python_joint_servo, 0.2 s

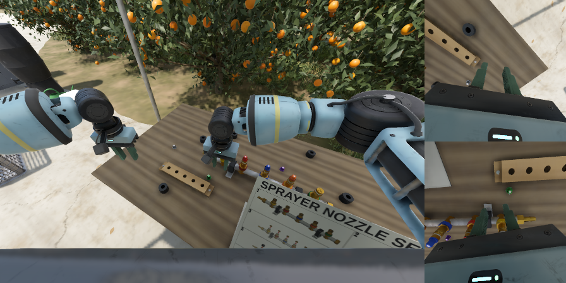R joints 111 15 -106 92 92 -76 96, 464 -31 113, -1 -1 -100, 33 95 -1, 33. L joints 108 57 -93 107 89 -88 49, 466 300 168, 0 0 -100, 1 100 0, 34. Torso joints 472. Base. Camera 150 0 572, 69 0 -72, 0 -100 0
right.servo_j([1.930, 0.264, -1.842, 1.612, 1.612, -1.321, 1.669])
right.gripper.move(0.033)
left.servo_j([1.880, 0.994, -1.615, 1.864, 1.556, -1.532, 0.861])
left.gripper.move(0.034)
torso.move(0.472)
base.move(0.000, 0.000, 0.000)

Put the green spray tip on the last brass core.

right.servo_j([1.858, 0.161, -1.853, 1.487, 1.569, -1.283, 1.714])
left.servo_j([1.880, 0.994, -1.614, 1.865, 1.556, -1.532, 0.861])
